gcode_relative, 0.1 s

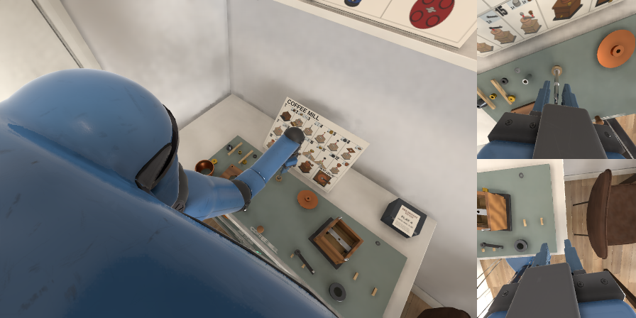R 366 -404 224, 25 2 -97, 9 -100 0, 32. L 569 217 125, 0 0 -100, -51 -86 0, 26. Base. Camera 82 47 932, 40 37 -84, 67 -74 0

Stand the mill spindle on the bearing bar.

T2 G91 G1 X0.0 Y0.0 Z0.0 A0.0 B0.0 C0.0 S0.3
